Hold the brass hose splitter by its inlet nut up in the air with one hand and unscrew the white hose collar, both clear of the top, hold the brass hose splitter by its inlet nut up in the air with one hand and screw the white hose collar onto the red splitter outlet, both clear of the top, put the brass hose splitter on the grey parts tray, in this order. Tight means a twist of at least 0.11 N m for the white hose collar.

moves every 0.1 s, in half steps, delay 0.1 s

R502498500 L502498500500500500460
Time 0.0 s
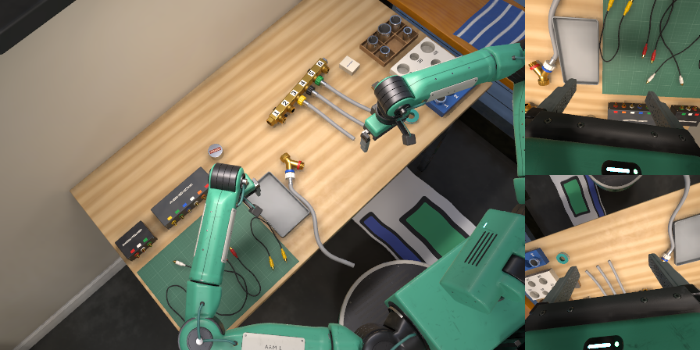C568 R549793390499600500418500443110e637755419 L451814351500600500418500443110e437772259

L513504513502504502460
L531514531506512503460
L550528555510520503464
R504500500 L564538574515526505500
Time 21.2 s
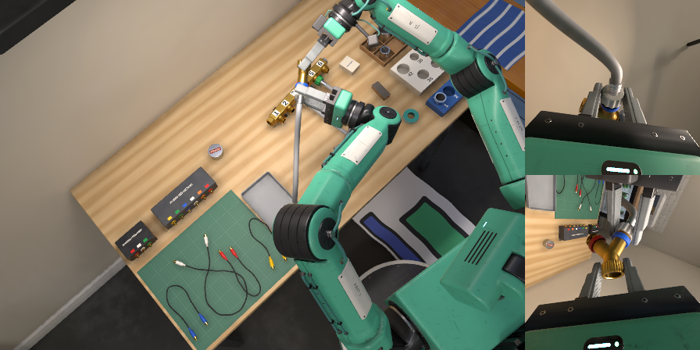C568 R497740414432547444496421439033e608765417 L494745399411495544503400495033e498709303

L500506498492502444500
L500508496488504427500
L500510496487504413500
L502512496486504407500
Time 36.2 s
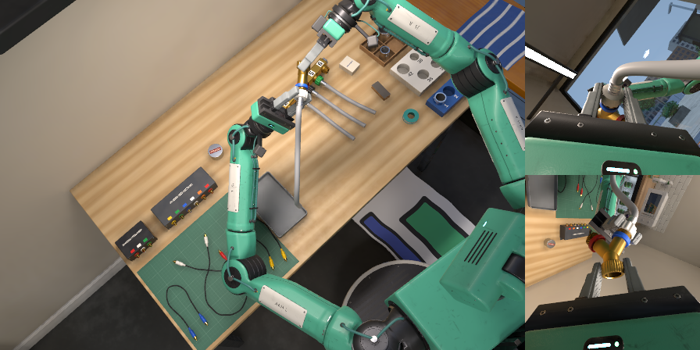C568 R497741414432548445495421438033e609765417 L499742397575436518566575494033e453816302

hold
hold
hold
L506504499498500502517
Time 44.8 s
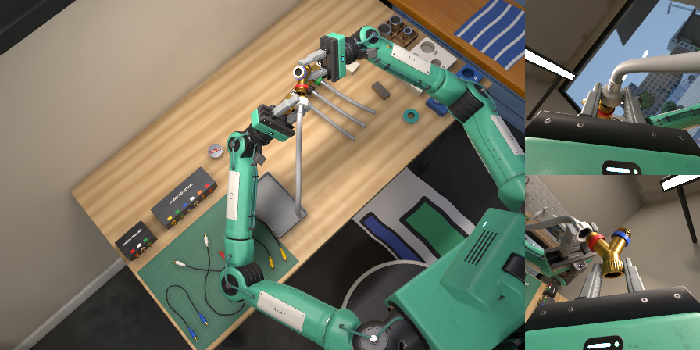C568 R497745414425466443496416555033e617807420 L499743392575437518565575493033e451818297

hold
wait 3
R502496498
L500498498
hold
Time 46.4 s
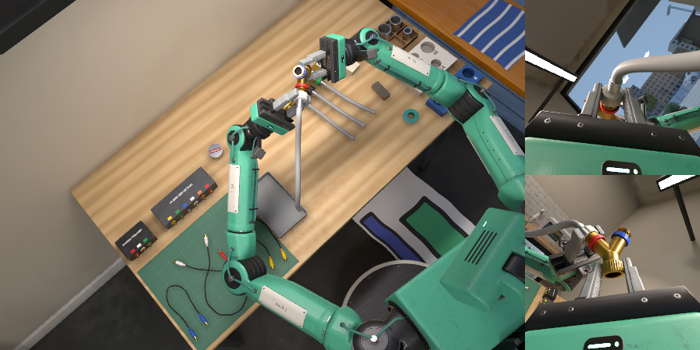C568 R497744414425465444496417556033e617808419 L499741395575436516566575496033e454817302

L504498504
hold
hold
R502496496
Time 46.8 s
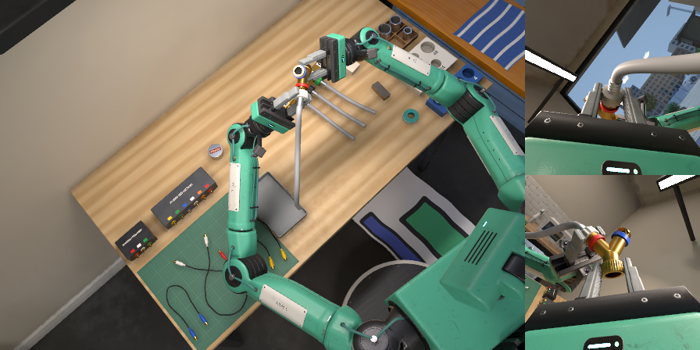C568 R498744414425465444496417556033e617808419 L499741396575436516566575495033e454817303

hold
L502498498500500504500
L502500498502500520500
L504502498504498540500
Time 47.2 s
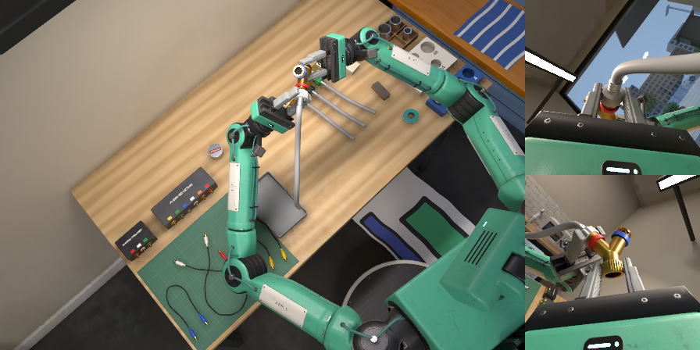C568 R497744414425465444496417556033e617808419 L499741396576437516564577495033e454816303

L506502497507498564500
L506506497508496580500
L506508497509496592500
L504508498510496595500e503354512
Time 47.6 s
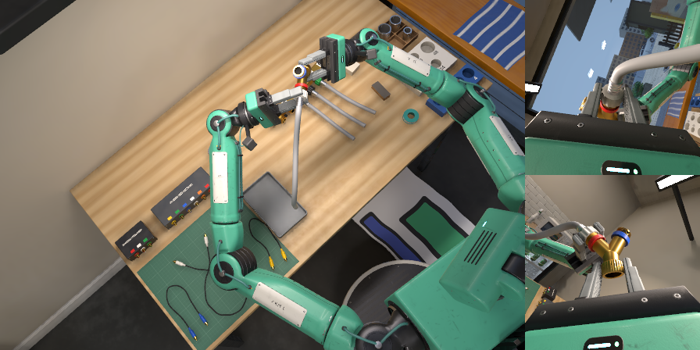C568 R497745414425465445497418557033e617809419 L500743396597480515520598502033e449797303

L502508498510496597500e515356511
Re498492500 L500508498510496597500e527366509
L498508498510496597500e533376507
L496506498510496597500e538382502
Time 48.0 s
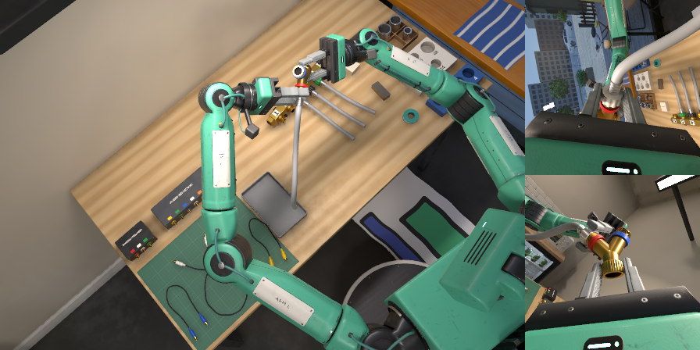C568 R497745414425464444497418557033e617809419 L500745396586546520451587510033e451768303

L494506499510496597500
L492504499510494597500
L490502499510494597500
L490500499508494598500
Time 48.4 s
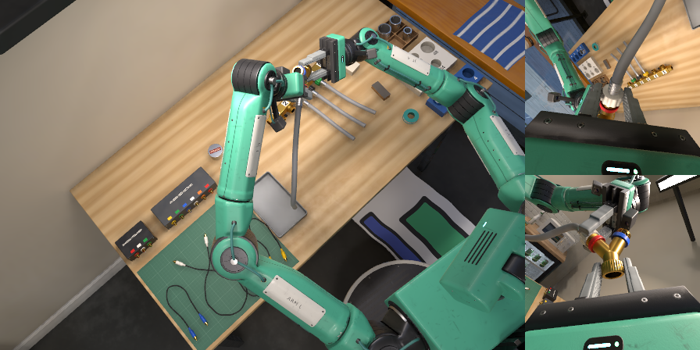C568 R497744414425465443496418556033e617808419 L498747397535589528406533513033e459745302

L490498497508494598500e554420492
L490494497510494597500
L490492497512494597500
L492490497512496597500
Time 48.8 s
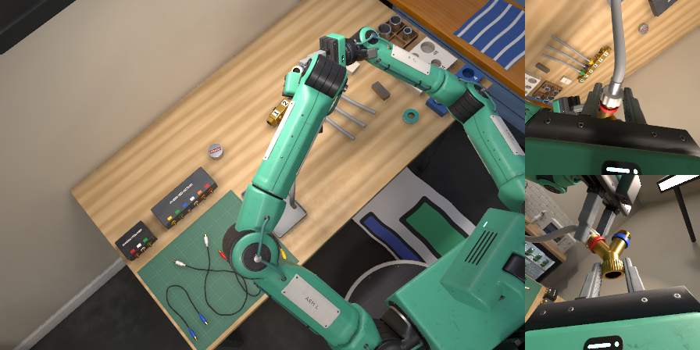C568 R498744414425465443496417556033e617808420 L496747397467588535408462509033e469728299

L494488497510496595500
L498486496510496595500e577442504
L500486496512496593500e591440503
L501484494509498588500e586454513
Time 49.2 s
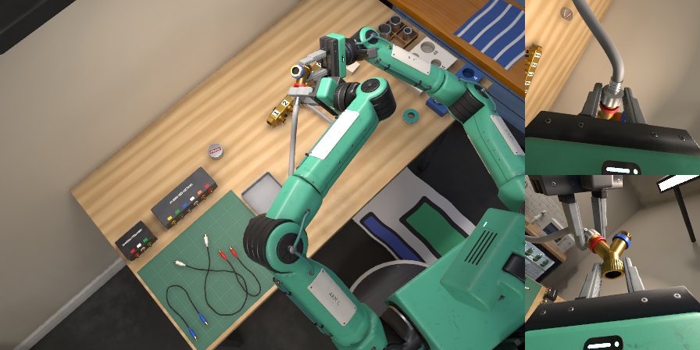C568 R498744414426465443496417556033e617808420 L493745397417541538456410501033e483715300

L503486494507498570500
L501490494505498552500
L501496494503498530500
hold
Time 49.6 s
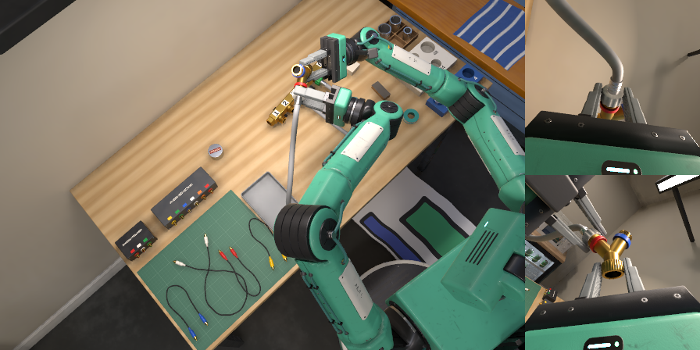C568 R498744414425465444496418557033e617808420 L493743397408497538501400495033e498708303

hold
hold
hold
L502498496
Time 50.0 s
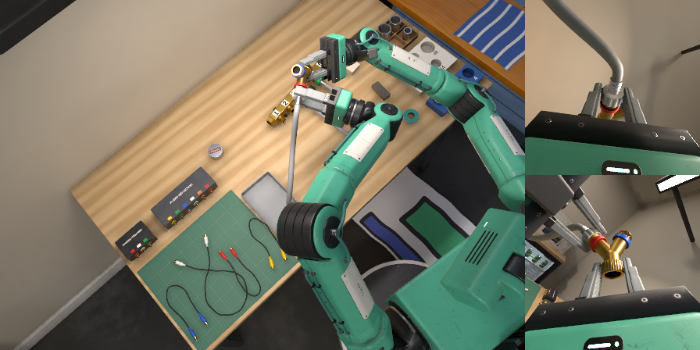C568 R498744413426465443496418557033e617808419 L493743397408495538504400495033e499708303

hold
hold
L501498494500500498517
hold
hold
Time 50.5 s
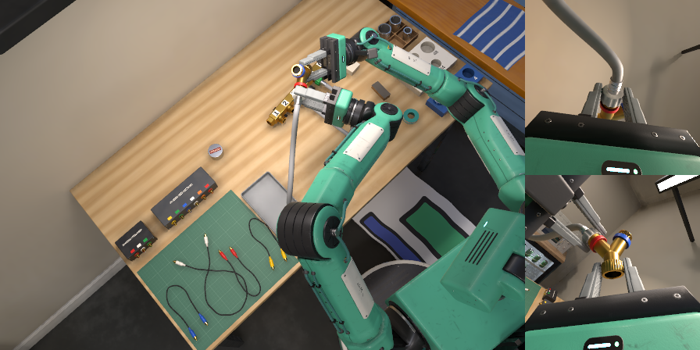C568 R498744414425465444496418557033e617808419 L493743397408495538504400495034e499708303

hold
hold
L500502498498502482500
L500504498496504458500
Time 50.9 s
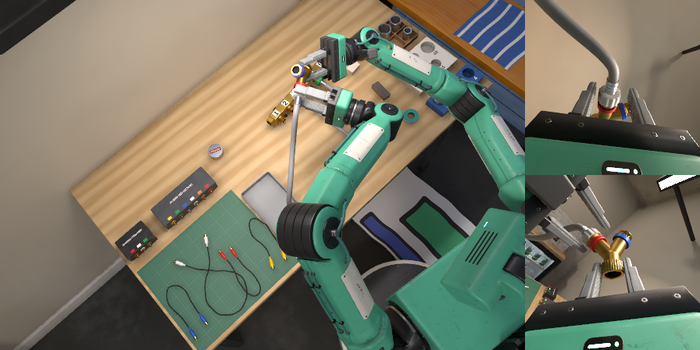C568 R498744414425466444496417556033e617808420 L493743397408495538503400495050e499708303

L498508496491506429500
L498510496488506405500
L500510496487506391500
L504510498486508385500
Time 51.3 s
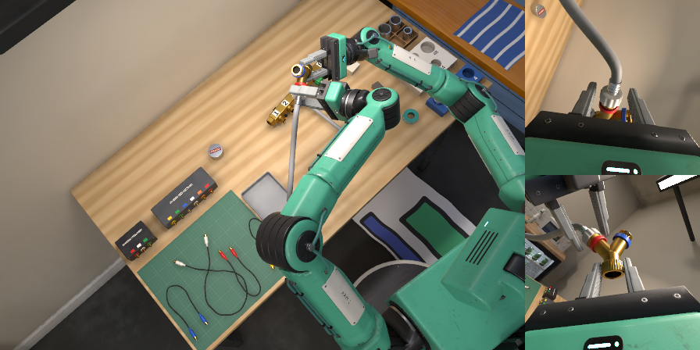C568 R498744414425465444496417556033e617808420 L494745397417540539457410501050e487711298

L508510497486508383500
L510508497486508383500
L512504497486506381500
L514502497484506381500
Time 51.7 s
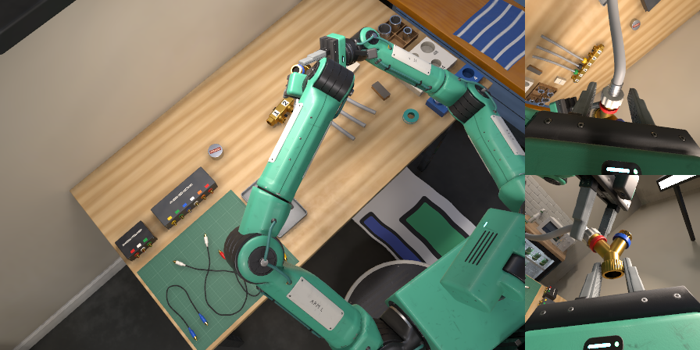C568 R498744414425466444496417556033e617808420 L496747397478591535405472512050e470725297

L514500497484506381500
L514498497484506383500e450614525
L512494497484504383500e454622521
L512490497484504381500e458634518
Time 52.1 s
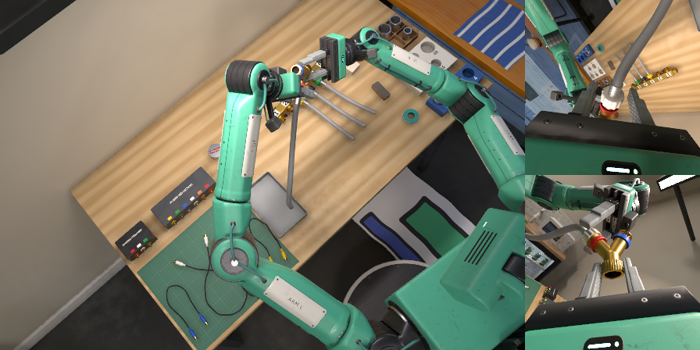C568 R497745414425466444496417556033e617808420 L498746396557579524418555514050e457746301

L508488499482504381500e465648514
L506488499482504381500e473660509
Re494500499 L506488499482504383500e482664502
L502488498482504385500e496666498
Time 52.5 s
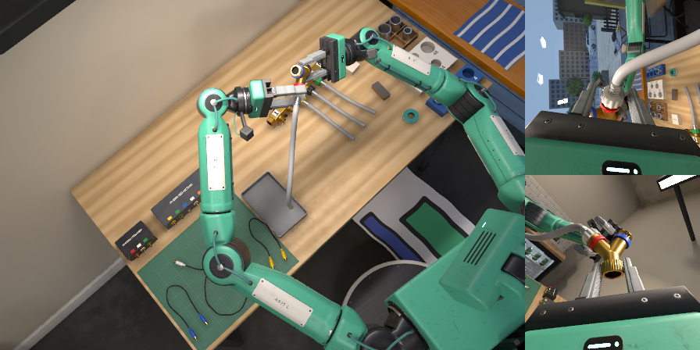C568 R497744414425466444496417556033e617808420 L499743396598511516488599505050e449775302

L500490498483504397500e510652497
L500494498485504417476e522632502
L502496500490504447500
L502498500495502474500
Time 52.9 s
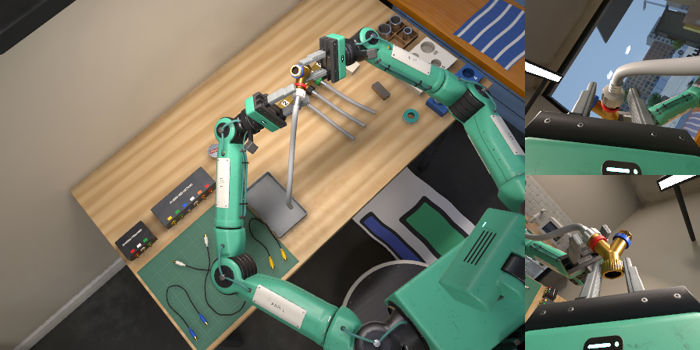C568 R497744414425466444496417556033e617807420 L498741396582445516556582493049e449806300

L504498498
hold
L504500498503500512492
L506500497507498531500
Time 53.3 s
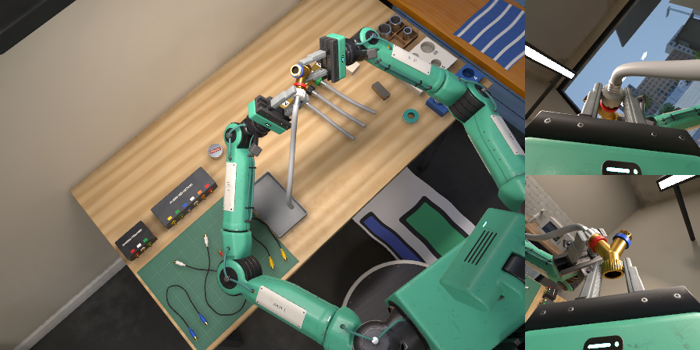C568 R497744414425465444496417556033e617807420 L498741396576437517565575490033e451811300

L508502497510498555500
L510504497514498575500
L510506495515498587500
L508508497516496593500
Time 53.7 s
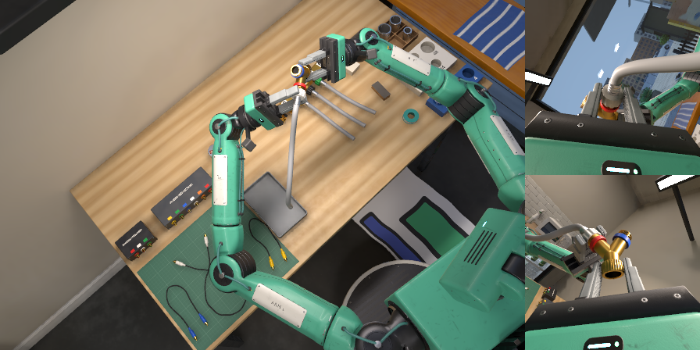C568 R497744414425465444497418557033e617808420 L499742396593467515534594497033e448796302

L506510497514496597500
L504510498514496597500e525368507
L502510498514496597500e530372503
L498508498514496597500
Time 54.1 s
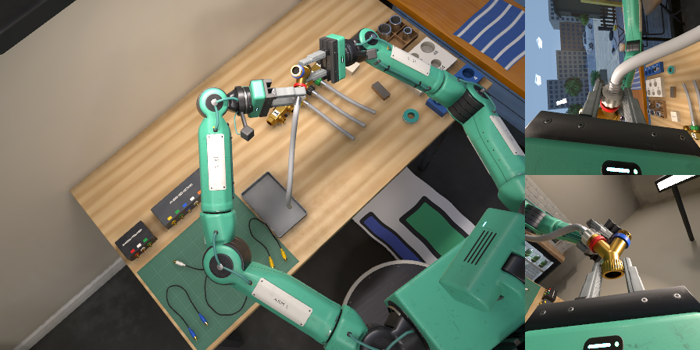C568 R497745414425464444496418557033e617808419 L499744396593532518466594509033e451768303

L496506498514494597500
L494506499512494597500
L494504499512494599500
L492502501512494599500e549410487
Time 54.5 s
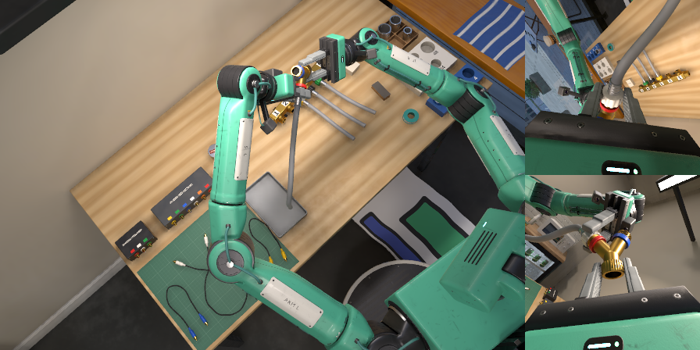C568 R497745414425465443496417556033e617808420 L498746397550582527413548515033e458746300

L492498499514494597500e551416487
L490496499514494595500e553426490
L490494499512494595500
L492492499512494597500
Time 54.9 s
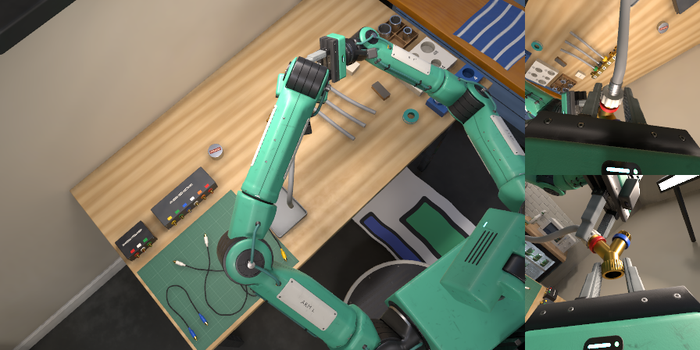C568 R498744414425465443496417556033e617808420 L496747397483591538403477513033e468727297

L494490499514494597500
L496486498514494597500
L498486496512494593500
L500486496511496589500
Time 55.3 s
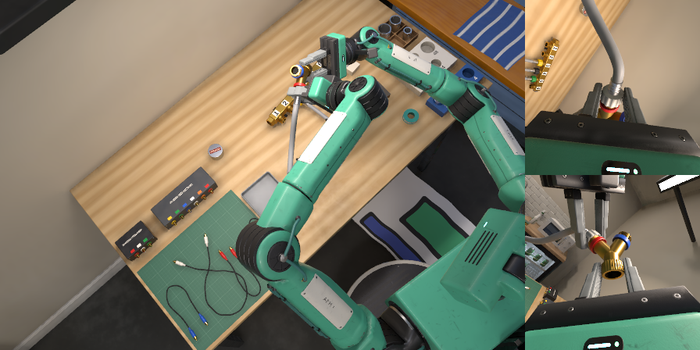C568 R498744414425465443496417556033e617807420 L494746398427553543442418503033e481715297

L502486498510496577500
L504488496506496562500
L504492496504498538500
L504494496502500516500
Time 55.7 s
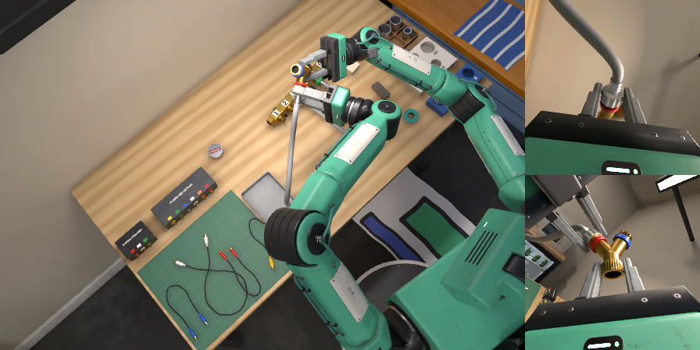C568 R498744414425465444496418557033e617808420 L493744398409502542496400496033e495710302

hold
hold
hold
hold
